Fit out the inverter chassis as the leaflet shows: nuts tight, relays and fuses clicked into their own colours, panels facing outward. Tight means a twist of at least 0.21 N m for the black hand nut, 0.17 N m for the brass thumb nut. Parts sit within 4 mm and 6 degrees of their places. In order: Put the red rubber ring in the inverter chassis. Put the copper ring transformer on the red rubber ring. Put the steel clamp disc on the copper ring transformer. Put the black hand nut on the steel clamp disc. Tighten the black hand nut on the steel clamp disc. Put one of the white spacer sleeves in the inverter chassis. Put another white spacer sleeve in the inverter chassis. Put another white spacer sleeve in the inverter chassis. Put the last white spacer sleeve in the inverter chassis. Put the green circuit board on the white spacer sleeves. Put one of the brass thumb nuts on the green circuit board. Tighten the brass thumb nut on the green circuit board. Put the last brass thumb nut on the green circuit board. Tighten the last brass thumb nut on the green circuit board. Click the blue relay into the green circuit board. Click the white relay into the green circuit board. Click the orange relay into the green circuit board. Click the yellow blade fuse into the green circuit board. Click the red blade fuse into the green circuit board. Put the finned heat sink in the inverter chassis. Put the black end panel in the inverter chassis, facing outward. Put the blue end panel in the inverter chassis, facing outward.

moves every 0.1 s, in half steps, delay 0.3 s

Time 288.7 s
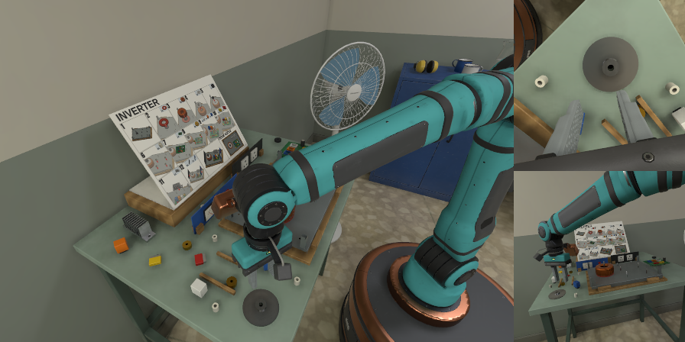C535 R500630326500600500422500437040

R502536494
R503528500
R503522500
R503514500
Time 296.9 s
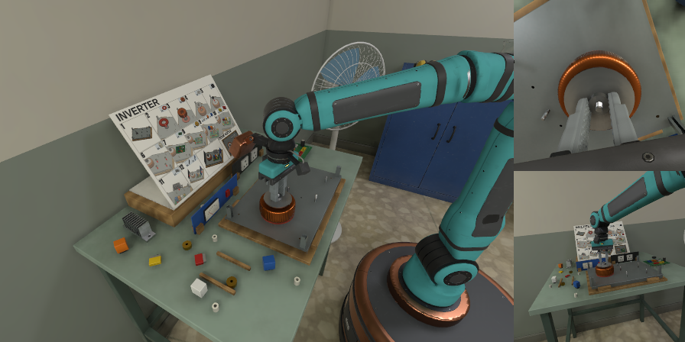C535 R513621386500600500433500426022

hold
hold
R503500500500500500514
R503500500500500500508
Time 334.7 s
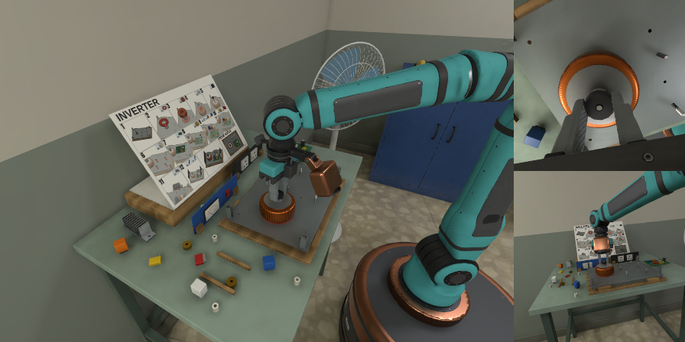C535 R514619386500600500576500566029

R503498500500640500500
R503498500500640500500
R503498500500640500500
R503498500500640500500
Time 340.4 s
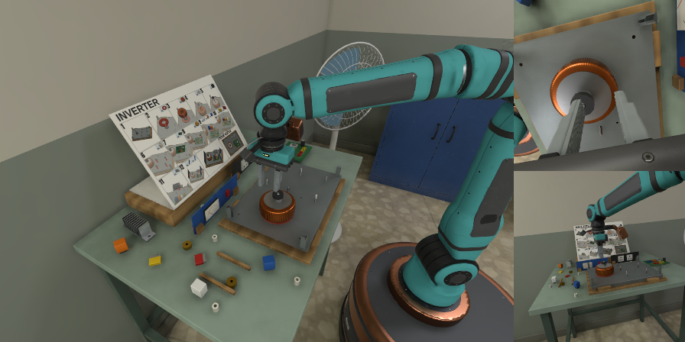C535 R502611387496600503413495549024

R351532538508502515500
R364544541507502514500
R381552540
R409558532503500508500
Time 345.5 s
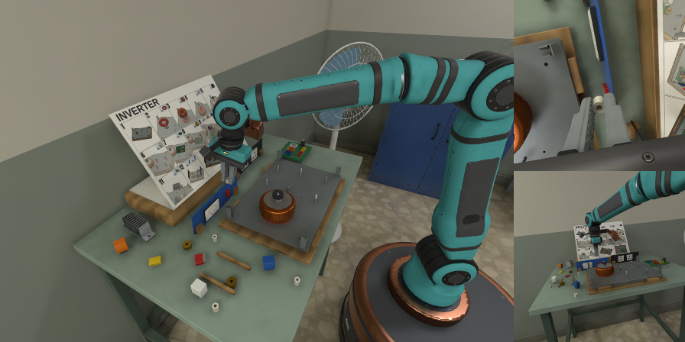C535 R484617402488599506411487543013

R647520516493492486500
R623526514495492488500
R599530511497494492500
R566530506
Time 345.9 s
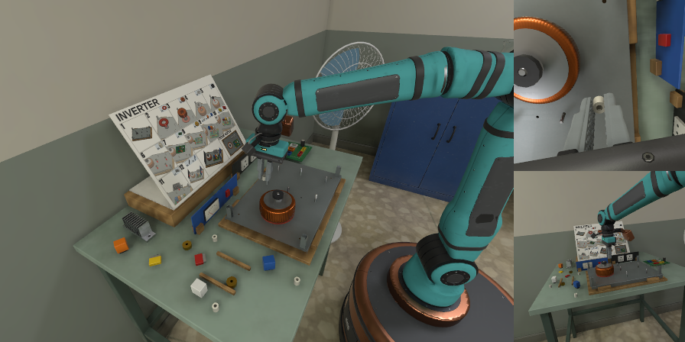C535 R510619405496600502408495540013

R539526504500498497500
R519514503
hold
R506500500
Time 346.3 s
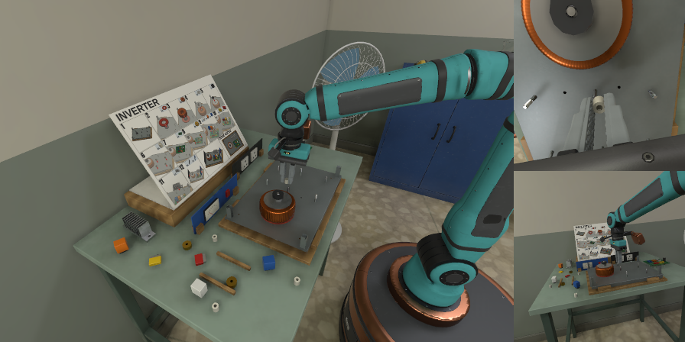C535 R523624407499600500407499537013

hold
hold
hold
hold
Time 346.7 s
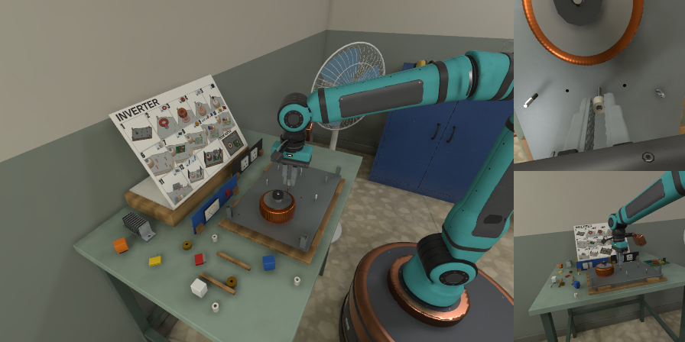C535 R524625407500600500407500537013

R500502500503500500500
R501504498
R501508498
R503510500
R503510500
R502512501
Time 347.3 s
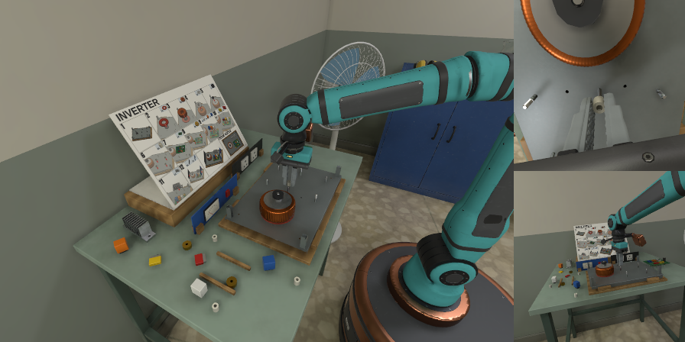C535 R524626407500600502407500537013

R503512500
R503512500
R503512500
R503512500
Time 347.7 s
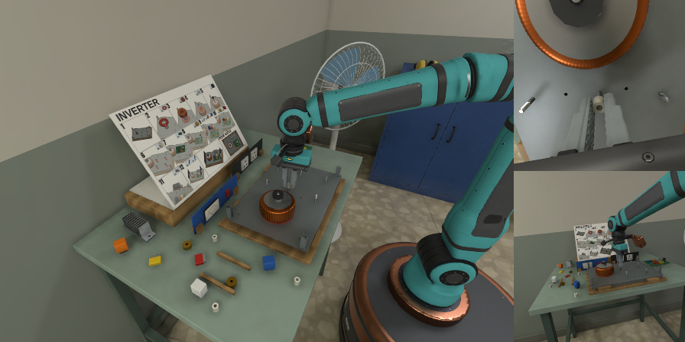C535 R524628407500600502407499537013

R503512500
R503510500
R503510500
R503510500
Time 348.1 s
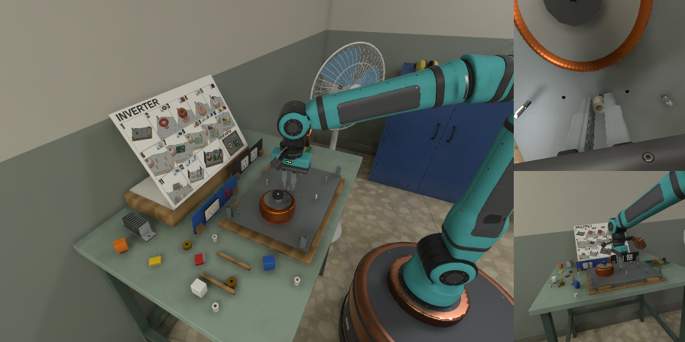C535 R524631407500600502407500537013

R503512500
R503508500
R503504500
hold
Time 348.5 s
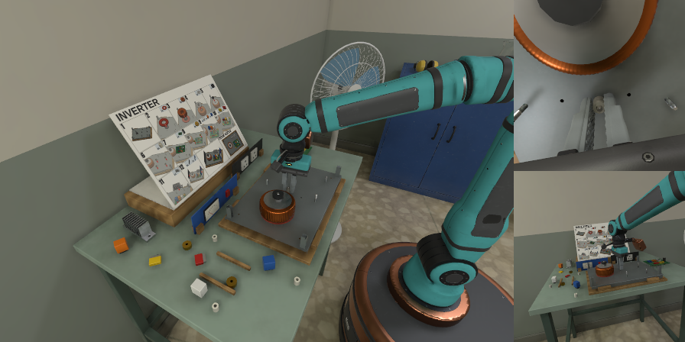C535 R524633407500600502407499537013

hold
hold
R503498500500500500515
R503498500502500501507
hold
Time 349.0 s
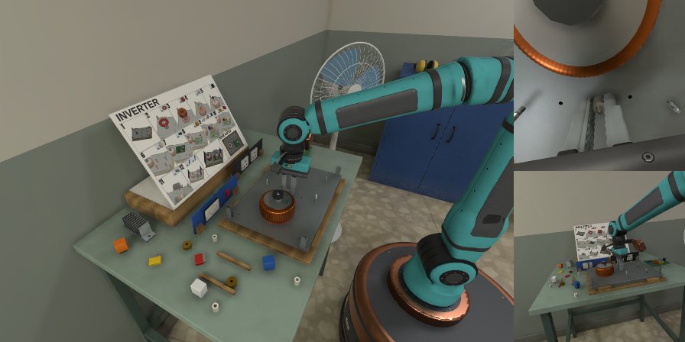C535 R524634407500600502407500537013

hold
R503496500500500500500
hold
hold
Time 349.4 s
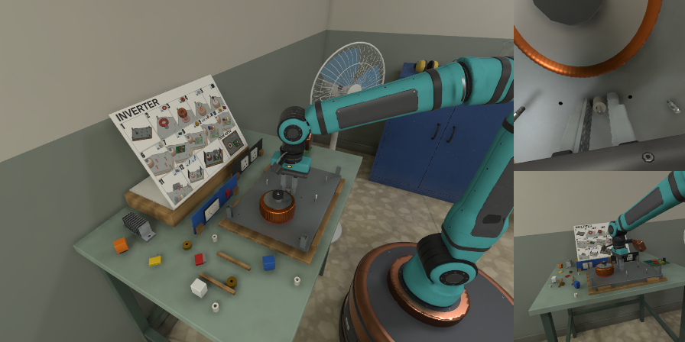C535 R524634407500600502407499537020

hold
R501478498
R500454497
R486416488
R468392475500498500500
R432394450
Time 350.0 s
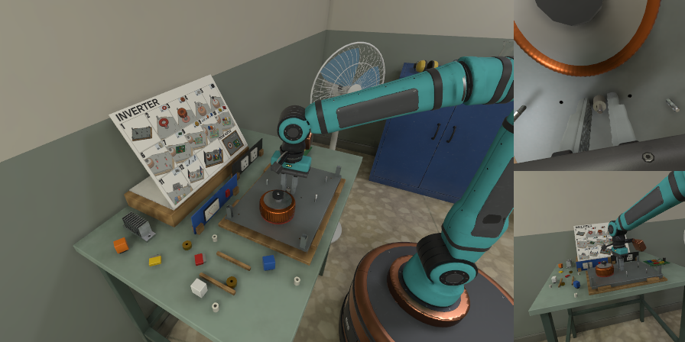C535 R524631407500600502407499537020

R401414428498496499510
R374450410497496500500
R362482400497496500500
R359512397497496500500
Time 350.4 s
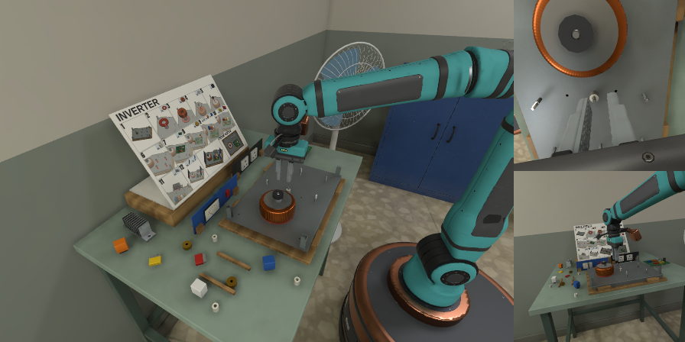C535 R515615401500600502407499536023

R359534397497494500500
R364554401
R373568406496496502500
R392578420
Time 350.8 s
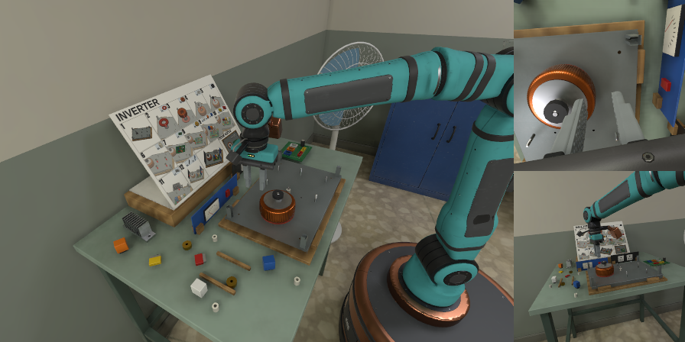C535 R492614384501600502406500534030

R417582437497498503500
R447580460499498502500
R473572476
R489560491
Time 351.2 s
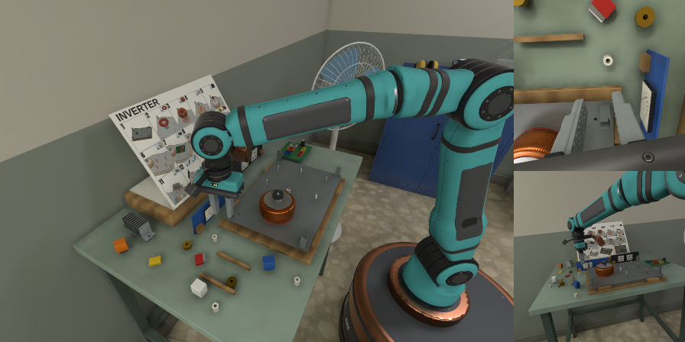C535 R473626370501600500405501532030

R498550496
R501538498
R503528500
R501516498
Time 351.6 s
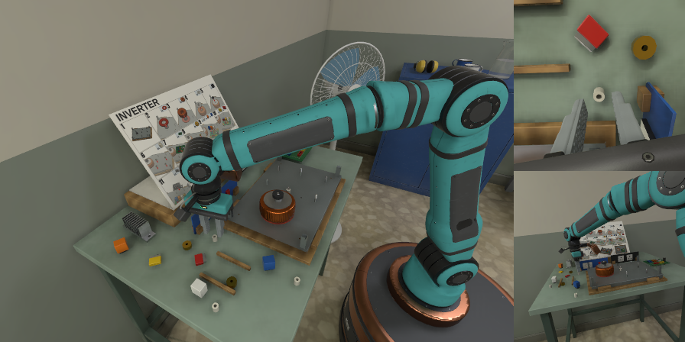C535 R469638367501600500405501531030

R503506500
hold
hold
hold
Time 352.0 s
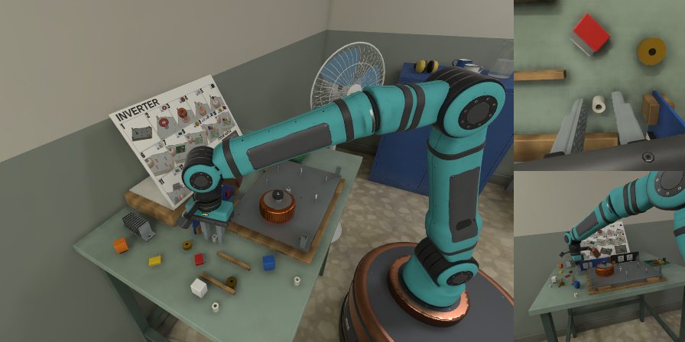C535 R469642367500600500405500531030

R503496500500500500479
hold
hold
hold
hold
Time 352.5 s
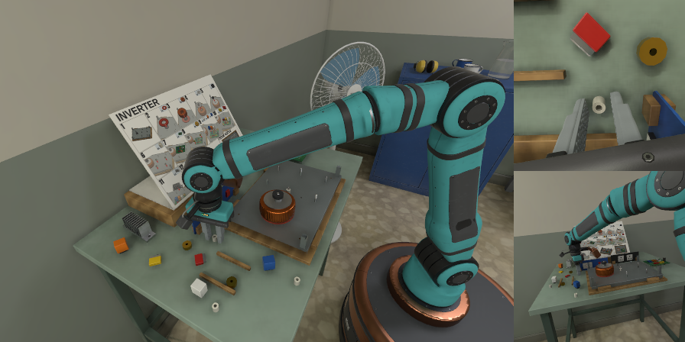C535 R469642367501600500405500531013

R501498498499500502496
R501498498499500502504
hold
hold
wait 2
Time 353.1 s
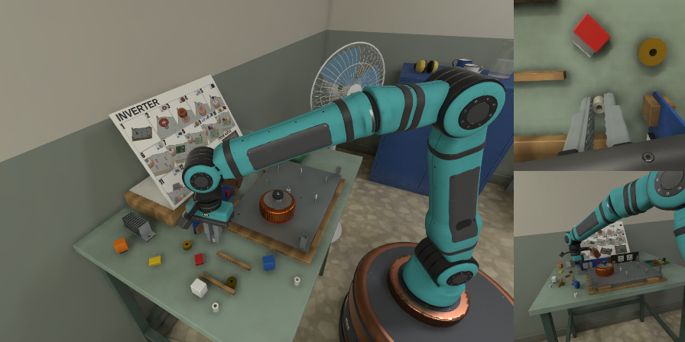C535 R469642367500600499405500531013

R504476501
R513452500
R544420498
R582402494
R620404493
R647418495
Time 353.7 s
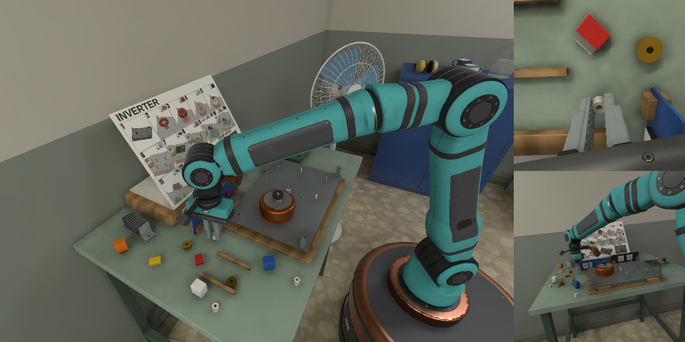C535 R471636367500600499405500531013

R662440499501500498500
R670454504
R673466514
R673476525
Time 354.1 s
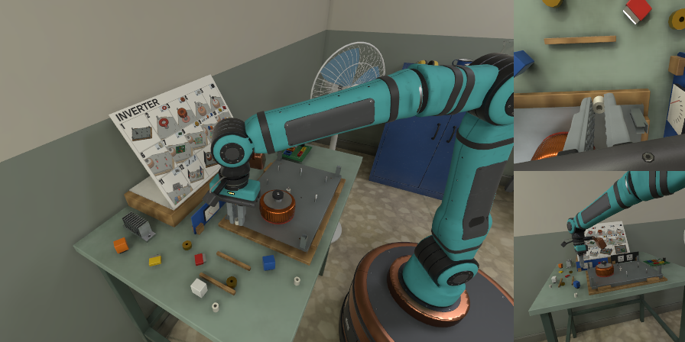C535 R492622367499600500405499531013

R669486546
R662496563
R640508586
R615516602
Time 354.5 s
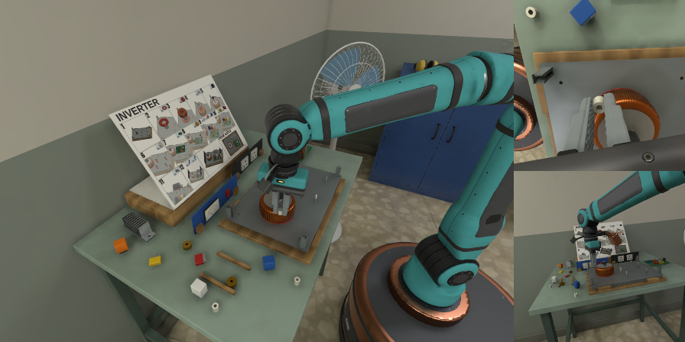C535 R521618371500600500405500531013

R579524605
R550526596
R525526572
R512522547
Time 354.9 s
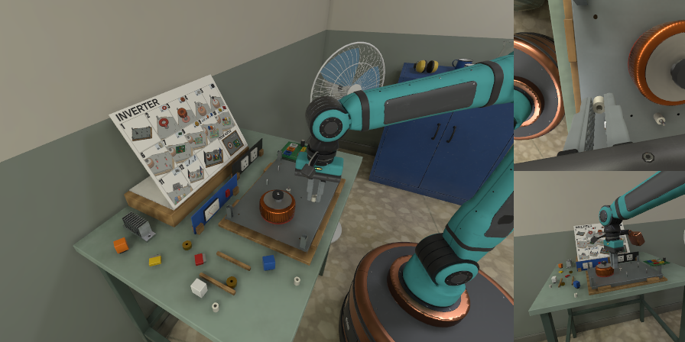C535 R541620386500600499405500531013

R505514525
hold
hold
hold
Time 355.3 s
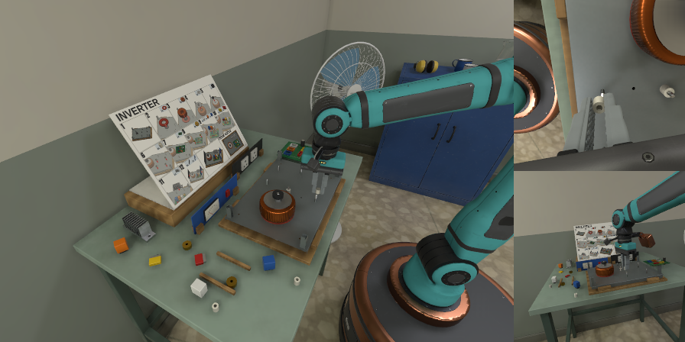C535 R544624396500600500405500531013

hold
R500500500
R502504501
R502506501
R502510501
R500510500
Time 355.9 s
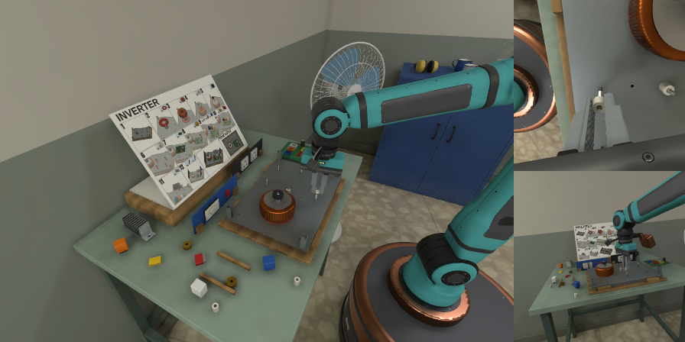C535 R544625396500600500405500531013

R501512498
R501510498
R503512500
R503512500
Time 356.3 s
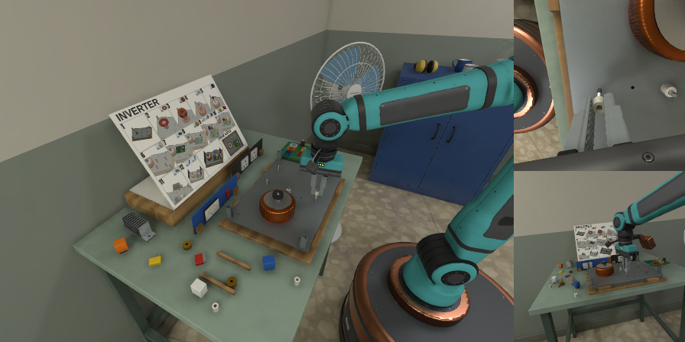C535 R544627396500600500405500531013

R503512500
R501510498
R501510498
R501510498
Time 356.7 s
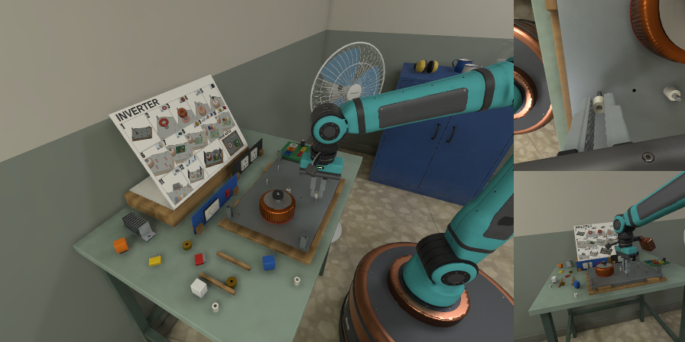C535 R544629396500600500405500531013

R503512500
R503512500
R503512500
R503512500
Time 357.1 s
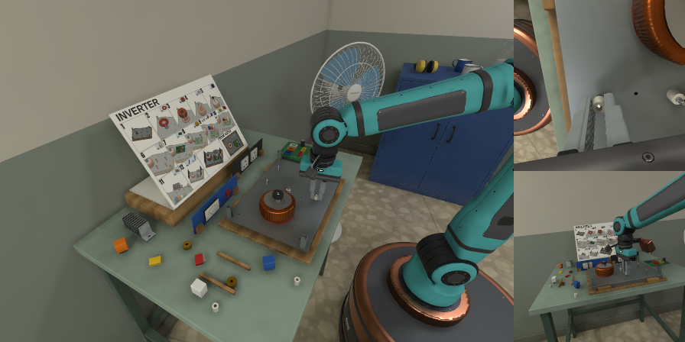C535 R544631396500600500405500531013

R501510498
hold
R501502498
hold
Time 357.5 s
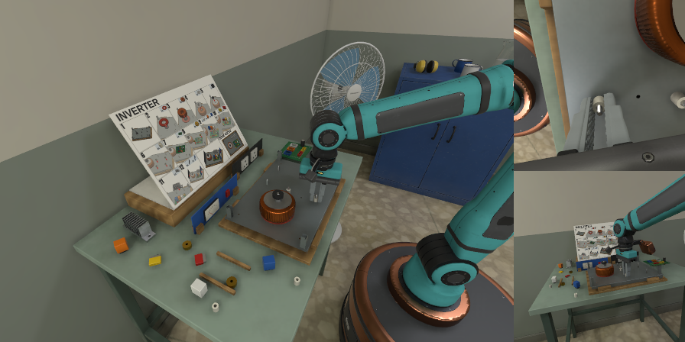C535 R544633396500600500405500531013

hold
hold
R502498501500500500514
R502498501500500500507
hold
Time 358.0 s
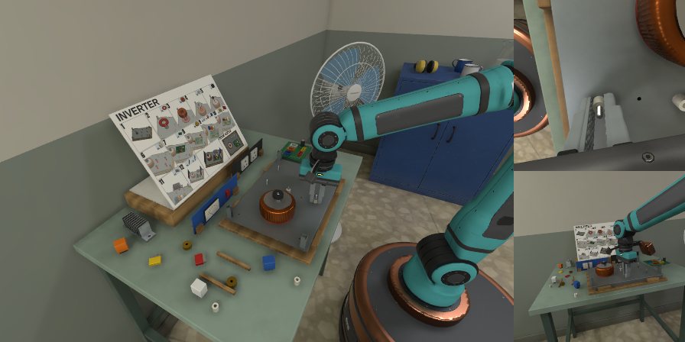C535 R544634396500600500405500531013

hold
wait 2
R501478498
R500456494499496502500
R494430474499486502500
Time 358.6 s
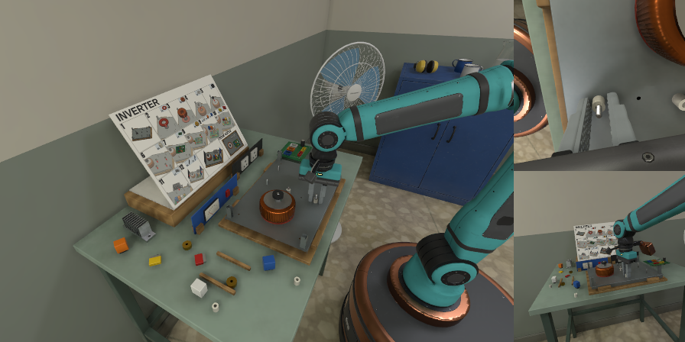C535 R544634396500600500405500531020

R485418447500470500510
R471422417500454500500
R463438396500440500500
R459458383500432500500
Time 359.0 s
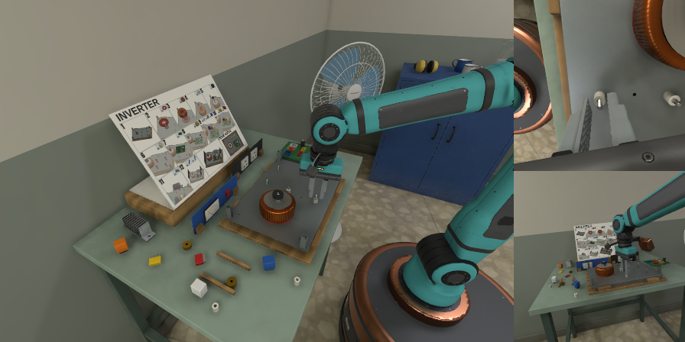C535 R543625393500600500403500525020

R457472376500428500500
R455484374499428502500
R454494373497428500500
R454508373497428500500
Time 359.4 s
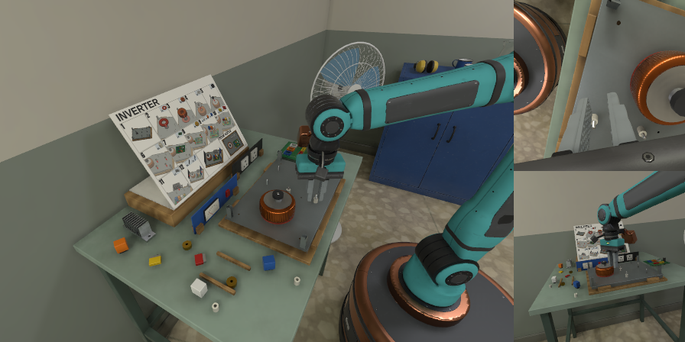C535 R536616375500600501401501488030

R455520374497428500500
R458536377499430502500
R460550384499436502500
R469566404497446500500
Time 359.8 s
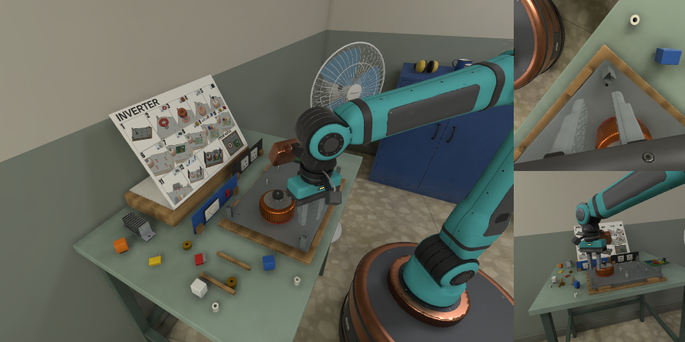C535 R528617354501600501414501449030

R475578428497460500500
R487578457497476500500
R494572479499488502500
R501558493
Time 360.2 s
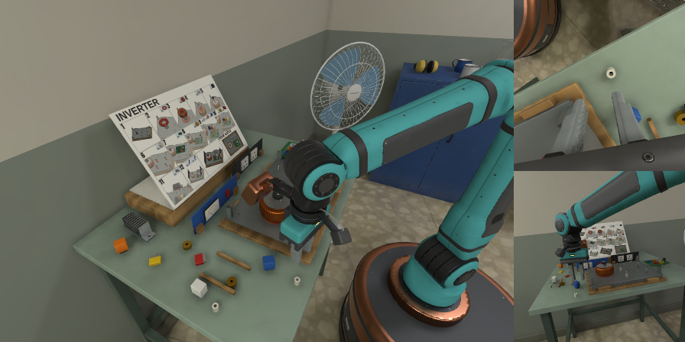C535 R522627337500600501435501424030

R501548498
R503536500
R503528500
R503516500
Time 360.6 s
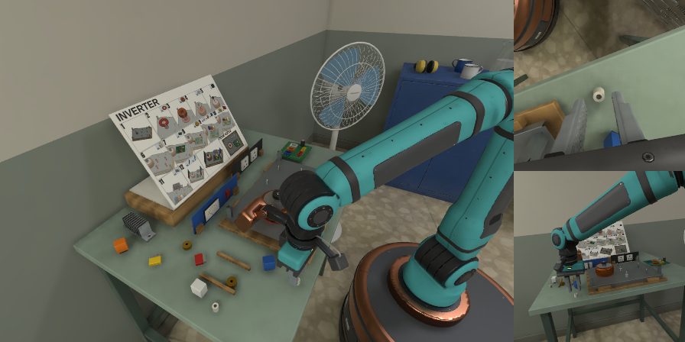C535 R521638334500600500440500420030

hold
hold
hold
hold
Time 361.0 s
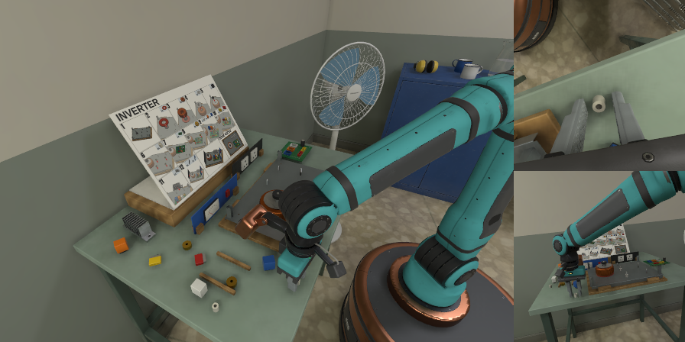C535 R521642334500600500439500420030

R504498498500500500479
hold
hold
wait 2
R503496500500500500496
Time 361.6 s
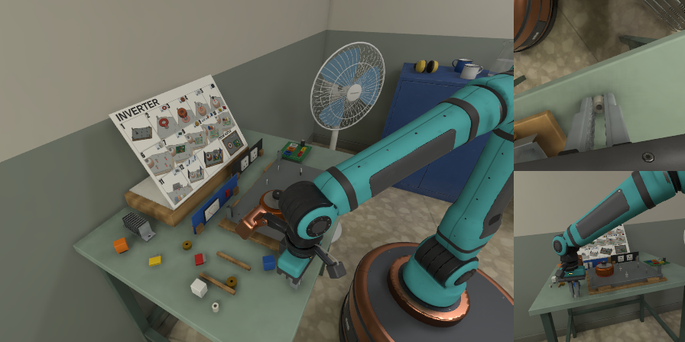C535 R521642334500600500439500420012

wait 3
R504484501
R513468506
R541454520
R572448539500498500500
R597450568500496500500
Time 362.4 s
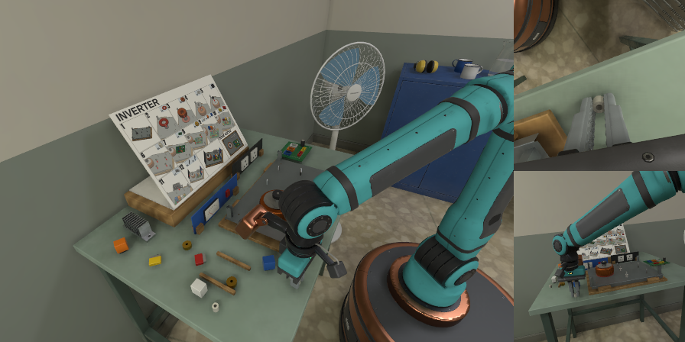C535 R522640335500600500439500420012

R606454591
R598462616500496500500
R585468631
R569472644501496498500
